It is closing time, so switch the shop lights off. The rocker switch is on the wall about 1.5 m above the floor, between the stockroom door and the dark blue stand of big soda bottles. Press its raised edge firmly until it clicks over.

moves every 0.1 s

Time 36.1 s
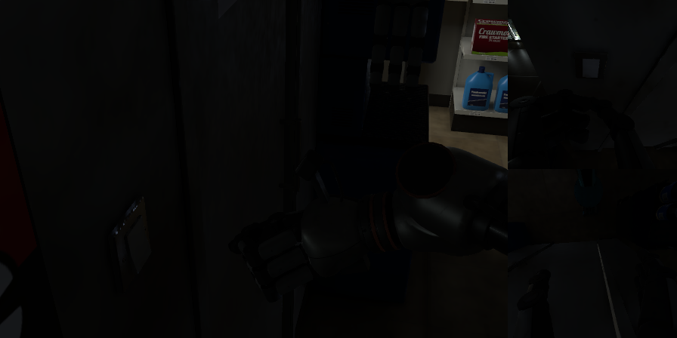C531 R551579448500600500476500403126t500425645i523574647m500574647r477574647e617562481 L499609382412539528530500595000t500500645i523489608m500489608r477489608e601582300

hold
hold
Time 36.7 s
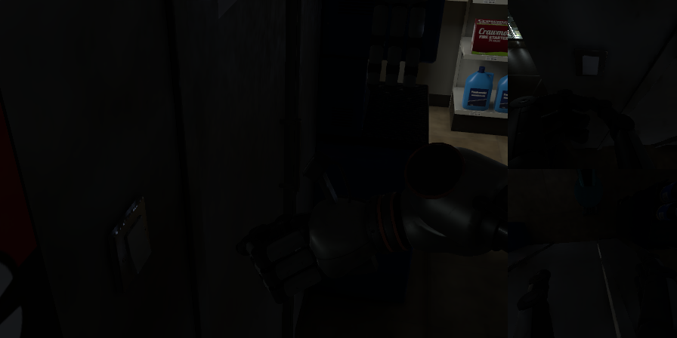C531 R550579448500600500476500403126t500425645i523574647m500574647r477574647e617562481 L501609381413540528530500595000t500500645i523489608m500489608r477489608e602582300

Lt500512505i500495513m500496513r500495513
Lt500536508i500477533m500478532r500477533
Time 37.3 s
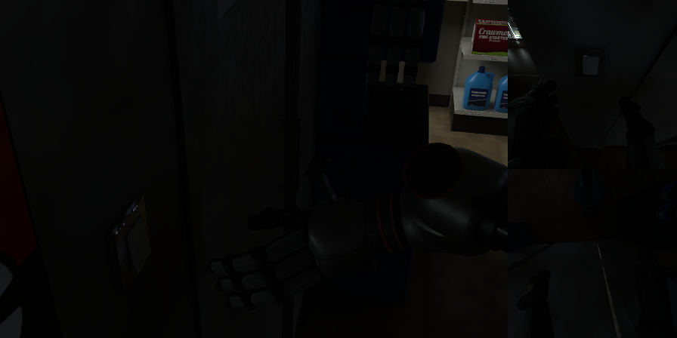C531 R550579448500600500476500403126t500425645i523574647m500574647r477574647e617562481 L500609381413540528530500595109t500559651i523433648m500433648r477433648e602582300

Lm500493499
hold
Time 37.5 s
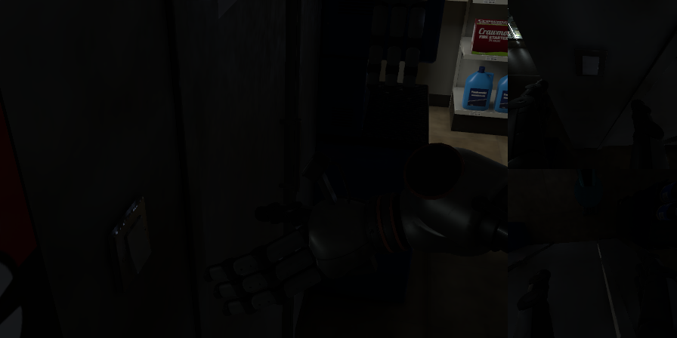C531 R550579448500600500476500403126t500425645i523574647m500574647r477574647e617562481 L500609381413540528530500595126t500573647i523427647m500427647r477427647e602582300

Li500499500r500499500
hold
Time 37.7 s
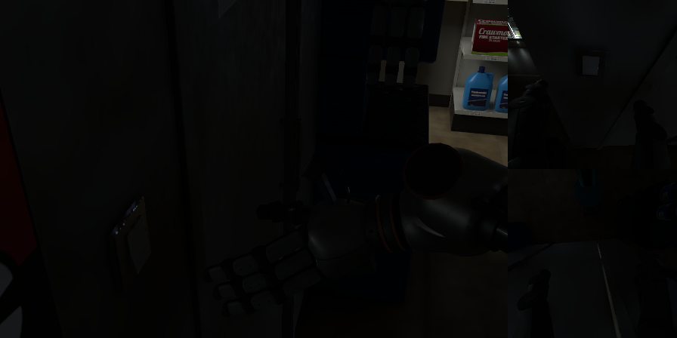C531 R550579448500600500476500403126t500425645i523574647m500574647r477574647e617562481 L500609381413540528530500595126t500575646i523426647m500426647r477426647e602582300

hold
hold
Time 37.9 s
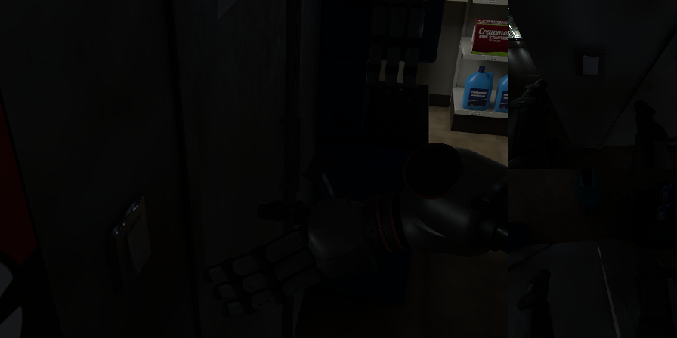C531 R550579448500600500476500403126t500425645i523574647m500574647r477574647e617562481 L500609381413540528530500595126t500575645i523426647m500426647r477426647e602582300

hold
hold
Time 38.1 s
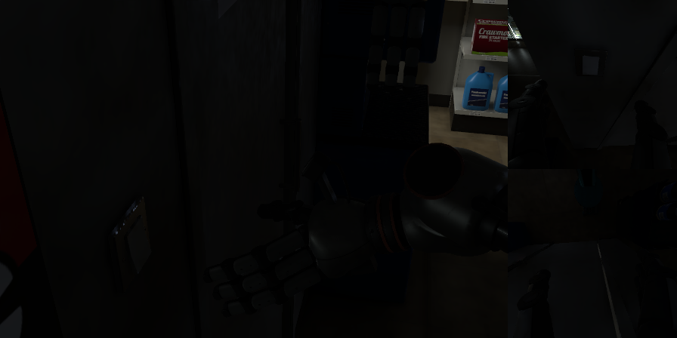C531 R550579448500600500476500403126t500425645i523574647m500574647r477574647e617562481 L500609381413540528530500595126t500576645i523426647m500426647r477426647e602582300

hold
hold
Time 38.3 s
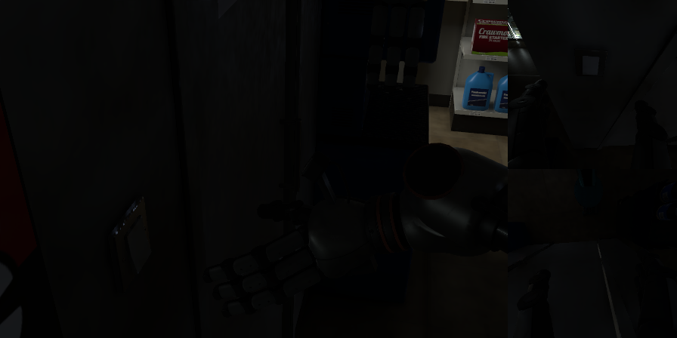C531 R550579448500600500476500403126t500425645i523574647m500574647r477574647e617562481 L500609381413540528530500595126t500576645i523426647m500426647r477426647e602582300

hold
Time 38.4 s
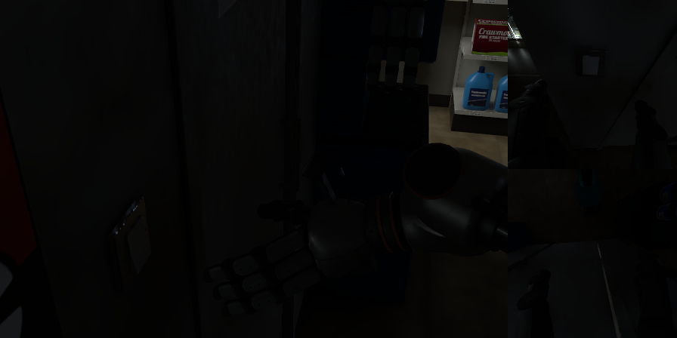C531 R550579448500600500476500403126t500425645i523574647m500574647r477574647e617562481 L500609381413540528530500595126t500576645i523426647m500426647r477426647e602582300

hold
hold
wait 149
done
